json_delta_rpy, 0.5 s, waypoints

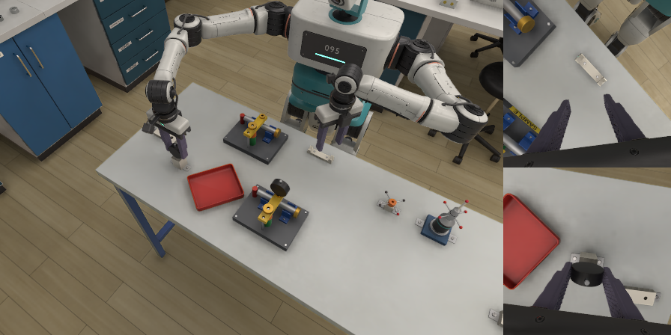R 566 -349 82, 0 -1 -100, -9 -100 1, 53. L 348 100 135, 0 0 -100, -76 65 0, 60. Base. Camera 1066 189 959, -51 -26 -82, -46 89 0

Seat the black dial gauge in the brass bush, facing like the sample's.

{"right": {"position": {"x": -0.1, "y": -0.2, "z": 36.8}, "rotation": {"roll": -0.1, "pitch": 0.0, "yaw": 0.0}, "grip": 0.34}}
